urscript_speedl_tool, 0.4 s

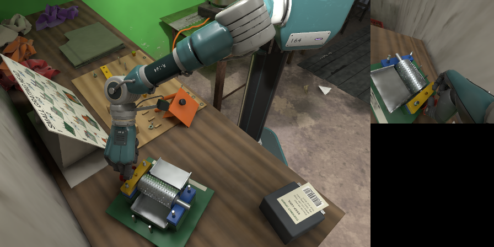R -156 629 366, 1 100 -3, -11 -2 -99, 8, tips 17 30 106, 18 64 108, 6 44 74, -10 40 66, -22 39 60. Base. Camera 1556, -1 77 64, 100 2 0

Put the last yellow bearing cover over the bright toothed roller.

speedl(in_tool([-0.109, -0.209, -0.041, 0.01, -0.02, 0.67]), a=5)
rq_move(232)
set_thumb([0.000, 0.000, 0.000])
set_index([0.000, 0.000, 0.000])
set_middle([0.000, 0.000, 0.000])
set_ring([0.000, 0.000, 0.000])
set_little([0.000, 0.000, 0.000])
set_base([0.000, 0.000, 0.000])
